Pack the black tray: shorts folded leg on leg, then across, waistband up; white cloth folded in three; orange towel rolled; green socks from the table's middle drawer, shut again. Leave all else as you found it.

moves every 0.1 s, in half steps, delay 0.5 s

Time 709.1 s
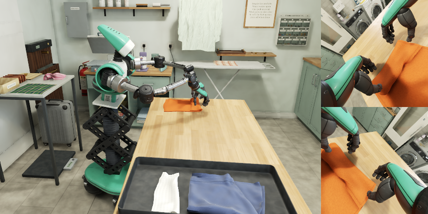C522 R573676694488599506597510524047t515516624i521578625m504578625r487578621l472580609e480641650 L573676734488599496412491547047t515484624i521423625m504422626r487422622l473420609e500625809

hold
hold
hold
R498500498t500506500i500495500m500495500r500495500l500494500 L498502502t500495500i500505500m500506500r500505500l500506500e500494504
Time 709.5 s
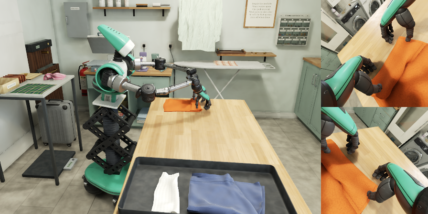C522 R575683694484598507596514524047t515516624i521578625m504578625r487578621l472580609e482642654 L575683734483598497413486547047t515484624i521423625m504422626r487422622l473420609e501628806

R494502498 L496502502
R492502498i500495500m500495500r500495500l500495500 L494500502t500495500i500505500m500506500r500505500l500506500
R494500498500500498500t500504500i500495500m500495500r500495500l500495500 L494498502t500496500i500505500m500506500r500505500l500505500
R494500498t500504500i500496500m500495500r500496500l500495500 L494500504500500498500t500496500i500505500m500506500r500505500l500505500
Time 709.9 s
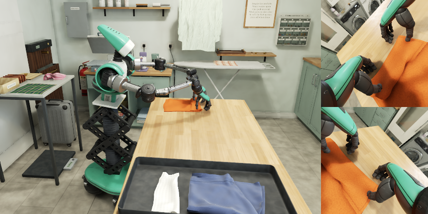C522 R575683694484599507596514524047t515516624i521578625m504578625r487578621l472580609e481642654 L575683734483599497413486547047t515484624i521423625m504422626r487422622l473420609e501628806

R492500498t500504500i500495500m500495500r500496500l500495500 L492502504t500496500i500505500m500506500r500505500l500505500
R492500498t500504500i500495500m500495500r500496500l500495500 L492502504498500498500t500496500i500505500m500506500r500505500l500505500
R494500498500500498500t500504500m500495500r500496500l500495500e494498488 L494500502498500498500t500496500i500505500m500506500r500505500l500505500
R494500498500500492500t500504500i500495500m500495500r500496500l500495500e489500478 L494498504500500492500t500496500i500505500m500506500r500505500l500505500
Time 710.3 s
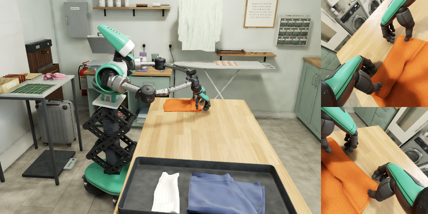C522 R574683694485599507596513524035t515522624i521572625m504571625r487572621l472573609e481643652 L574683735483599497413486547035t515479624i521429625m504429626r487428622l473427609e501627807

R492496498498500486500t500505500i500495500m500495500r500496500l500495500e483506472 L492498504500500486500t500495500i500505500m500506500r500505500l500505500
R490498498498500484500t500505500i500495500m500495500r500496500l500495500 L490498504498500484500t499495500i500505500m500506499r500505500l500505500
R490496500498500484500t500505500i500494500m500495500r500496500l500495500 L490496504498500484500t499495500i500506500m500507499r500505500l500505500
R490500498500500484500t500505500i500494500m500495500r500496500l500495500 L492498504498500484500t499495500i500506500m500507499r500505500l500505500
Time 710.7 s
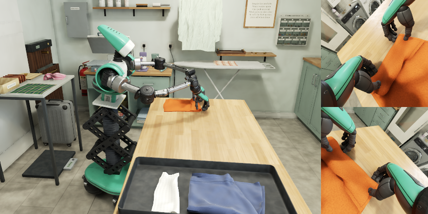C522 R572683693486599507596513524024t515526624i521566625m504565625r487567621l472567609e480643650 L573683735485599497413488547023t515474624i521435625m504437626r487435622l472433609e500627809

R490498498500500484500t500506500i500494500m500495500r500496500l501495500 L492498504498500484500t499495500i500506500m500506500r500505500l500505500
R492498498497500480500t500506500i500493500m500494500r500496500l501495500 L492498502498500482500t500494500i500507500m500505500r500505500l500505500
R492498500497500478500t499507499i500492499m500494499r500496500l500495500 L492496502497500478500t500494499i500507499m500506499r500505500l500505500
R492498500497500476500t499507499i500490498m500494499r500495500l500495500 L490498504497500476500t500493499i500508498m500506499r500505500l500505500
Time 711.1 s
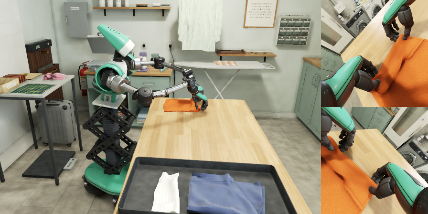C522 R571683693496600505597503524014t515531625i521561626m504559625r487562621l472560609e476645645 L571683736495600496412497547012t516469625i521441626m504443626r487441622l472440609e498627815

R492498498497500478500t499508499i499490497m500494500r500495500l500495500 L490498504497500476500t500496499i500505499m500503499r500506500l501505500
R494498498498500486500t500504499i499494498m500497500r500495500 L494498502498500484500t500489497i499508498m500504498
Rt500512496i499491497m501497498r500493500 Lt501482494i498512495m500506496
Rt501519494i498487496m501495497 Lt502478492i498514495m501508496l500501500
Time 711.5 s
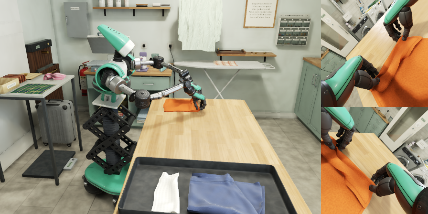C522 R570682693508600504597492523006t516535625i522557627m504554626r487558621l473555609e473647640 L570682736506600494412508547004t515465625i521445627m504447627r487446622l472445609e497627819

R500500498500500500500t502524492i498484495m501494497
hold
R500500498
Rm501493497
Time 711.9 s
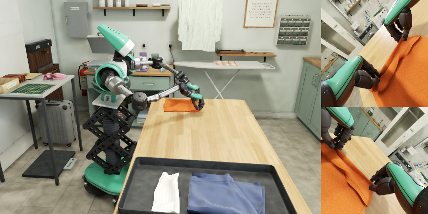C522 R569682693520598502595480524003t515535626i522555627m503551626r487551622l472549609e468650636 L569682737520598492414521547002t515465625i521447626m503448627r487452622l473451609e495628824

hold
hold
R498498498500500496500 L500498502498500498500
R496494498502500492500 L500494502496500494500e496496508
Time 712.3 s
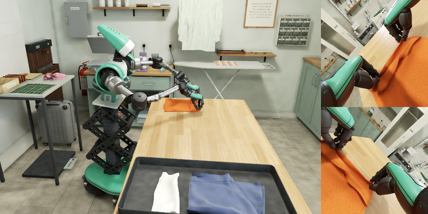C522 R569682693520598503595480524001t515536626i521553626m504551626r487547621l472549609e468650636 L569682736520598492414521547002t515464625i521448626m505448627r487453622l472451609e495628824

R496490498504502488500m500493496 L498490504494498488500
R494486498504502484500 L498486504494498484500
R494484498504502482500 L498486504492498484500
R492484498504502482500 L498486502492498484500
R492484498506502482500 L498486502490496484500
R492486498506502482500 L498486502490498484500
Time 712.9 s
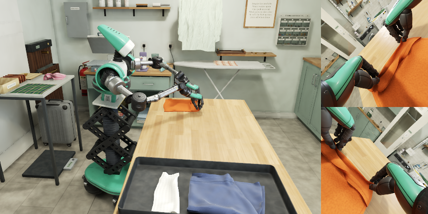C522 R569681693524597503594476523001t515536626i522553626m505551627r487547621l472549609e466651635 L569681736522597490415524546002t515464625i521448626m505448627r487453622l472451609e494628825

R494486498506502482500 L498486502492498482500
R494486500506502482500e482508488 L498488502492498482500
R492484498504502482500 L498486502492498484500
R492486500504502482500 L498486502490498484500
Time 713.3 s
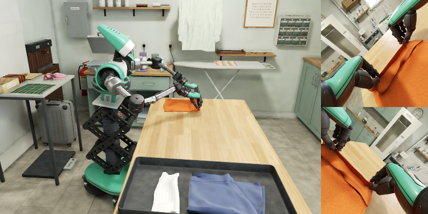C522 R568678693536593506591464521000t515537626i522553626m504551626r487547621l472549609e462653632 L569678737533593485417536543002t515464625i521448626m505448627r487453622l472451609e492631828

R492486500506502482500 L496486502490498484500
R492488500506502482500 L496488502492498482500e490516508
R492486500506502482500 L498486502492498482500
R494486500504502482500 L498488500492498484500
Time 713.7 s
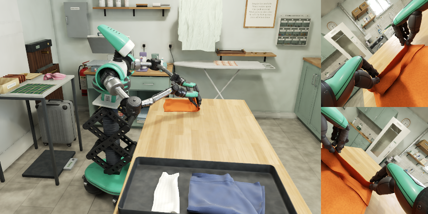C522 R567675693546588508587453518000t515537626i522553626m504551626r487547621l472549609e459655630 L569676737543588481421547540002t515464625i521448626m505448627r487453622l472451609e490634831

R494488500504502486500 L498490500492498488500
R496492500502500490500 L498494500494498490500
R498496500502500494500
L498498500
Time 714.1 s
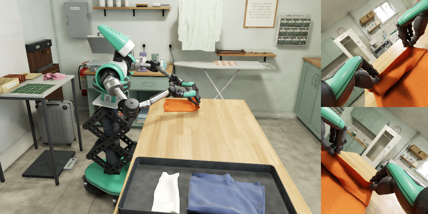C522 R566672693558581510579441515000t515537625i522553626m504551627r487547621l472549609e454659629 L569672737554580476427559535001t515464625i521447626m505447628r487453622l472451609e487639833

hold
hold
hold
R496504500500500498500 L496506502500500498500
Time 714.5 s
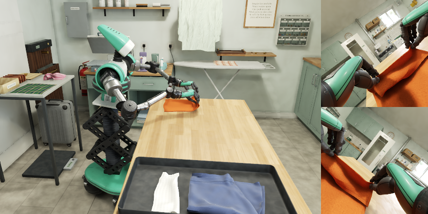C522 R565669693565575511574434513000t515537625i522553626m504551627r487547621l472549609e452661629 L569671737561574473432567530001t515464625i521447626m505447628r487453622l472451609e486642834

R492508500 L492512502
R486514502500500496500 L486518502498500496500
R482512502502500494500 L482516502496500494500
R476512503 L478514503
R474508503500500496500 L474506505
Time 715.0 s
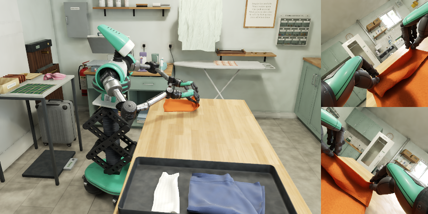C522 R565669693566574511573433513000t515537625i522553626m504551627r487547621l472549609e452662629 L569670737561574472432567530001t515464625i521447626m505447628r487453622l472451609e486642834

R472506503 L472504505500500498500
R470504503500500498500t502522492 L470502505
R470504503 L470502503e490498512
R470506503 L470502505e490496512
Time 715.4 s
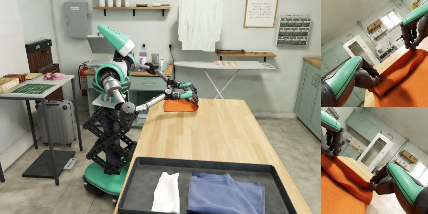C522 R562672694568572512571431512000t515537625i522553626m504551627r487547621l472549609e448665629 L566674737563572471434570529001t515464625i521447626m505447628r487453622l472451609e484645835

R470506503 L472504503e492498510
R472510503 L472506503
R474510503 L474506503
R474510503500500502500e484494488 L474506503
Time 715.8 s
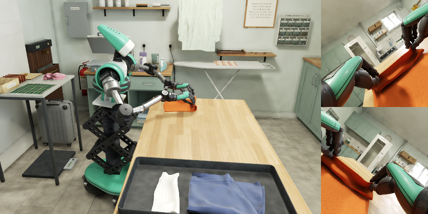C522 R556673694569571512570430512000t515537625i522553626m504551627r487547621l472549609e444666627 L561675738564571471435570529001t515464625i521447626m505447628r487453622l472451609e481646837

R472510501 L476508503500500502500
R472510501500500502500 L476508503
R472512503500500504500 L476508503502500502500
R474508503 L474508503502500504500
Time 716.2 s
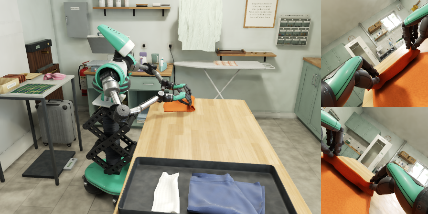C522 R551675695569571512570430512000t515537625i522553626m504551627r487547621l472549609e440667626 L555676738564571471435570529001t515464625i521447626m505447628r487453622l472451609e480646839

R474510503498498504500 L474508503
R474510501 L476508503502500504500
R478508501500500504500 L480506503
R484506500 L486504500
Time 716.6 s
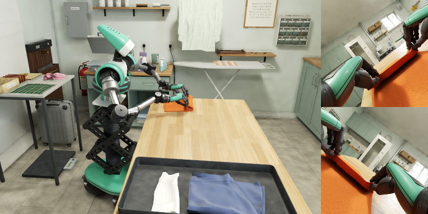C522 R545677695568572512571431512000t515537625i522553626m504551627r487547621l472549609e437666624 L550677739563572471434570529001t515464625i521447626m505447628r487453622l472451609e478647841

hold
hold
L500498502
hold
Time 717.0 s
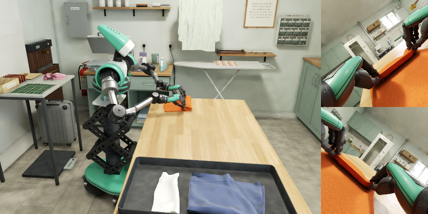C522 R540679696567573512572432513000t515537625i522553626m504551627r487547621l472549609e434666623 L545679739562574472433568530001t515464625i521447626m505447628r487453622l472451609e477647842

hold
R496498500498498508500 L498498500504502508500
R494498500496498518500t501516494i499491496m500497497r500504501l499504501 L496498500506502518500t501485495i500508497m500504496r500496500l499496501
R492496500495498522500t500500498i500505500m500510500r499514502l498514501 L494496500509502522500t501500498i500493501m499492498r500490500l498489501
R492498502495498522500t500487499i499515499m500516500r500525502l499521501 L494498500511502520500t500512500i500484500m499485499r499480500l499478500e512472500
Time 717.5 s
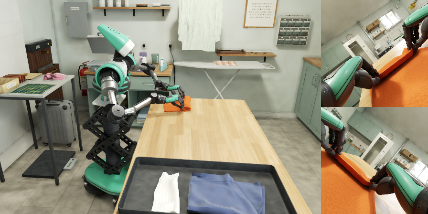C522 R539679696566574512573433512000t515537625i522553626m504551627r487547621l472549609e433666622 L543679739561574473432567530001t515464625i521447626m505447628r487453622l472451609e476647842

R494496502495498522500t500483500i499516500m501518499r500517500l501520499 L496498500510502520500t500515500i499482500m500487499r500478501l500481500
R496496502497498524500t500484500i499515499r501507498 L496496500511502522500t500514500i500484498m500487499r500486500l501489499
R496498502497498524500t500493500i500506499m500506499r501504498 L494498500511502524500t500506499i500492498m500493499r501493500l502494499
R496498502495498524500 L494498500511502524500t500501500i500497499m500496500
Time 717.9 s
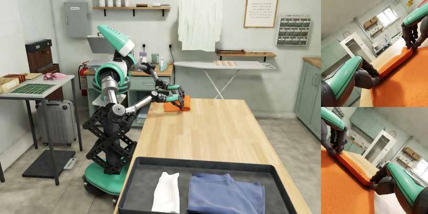C522 R538680696560579511578439514001t515538625i522555627m503553626r487549622l472551610e435664622 L543679739555579474428561533002t515464625i521447626m504446627r487451622l472449610e477646842

R496496502495498524500r500504500 L496498500511502524500
R496496502495498524500 L496498500511502522500l500499500
R496496504495498522500 L498498500511502520500
R498498504497498522500 L498498500510502518500
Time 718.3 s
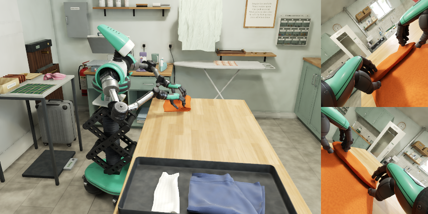C522 R536680696545589509587454517036t515521624i521572626m504572625r487569622l472574609e441659621 L541679740541589480420545538035t515478624i521428625m504429625r487429622l472429609e480639841

R498498504497498520500 L498498500510502518500
R498500502497498520500 L496500500508502518500
R496498502494498518500e526486507 L496500500508502518500
R496498502496498518500 L498498500508502516500
